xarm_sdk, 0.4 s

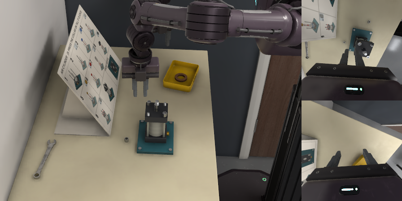R 448 -284 934, 0 0 -100, -91 -43 0, 70. L 493 151 1044, 0 -1 -100, -100 -10 0, 20. Base. Camera 424 1305 1995, 2 -76 -65, -100 -4 2
right.set_servo_cartesian([448.4, -284.3, 934.3, -179.8, 0.1, -64.8])
right.set_gripper_position(543)
left.set_servo_cartesian([492.7, 150.9, 1043.9, 180.0, -0.3, -84.4])
left.set_gripper_position(155)
base.move(0.0, 0.0, 0.0)

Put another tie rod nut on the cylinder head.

right.set_servo_cartesian([448.3, -284.3, 934.3, -179.9, 0.0, -64.8])
left.set_servo_cartesian([525.2, 171.8, 1004.0, 179.8, -0.1, -36.0])
base.move(-0.1, -0.1, 0.0)
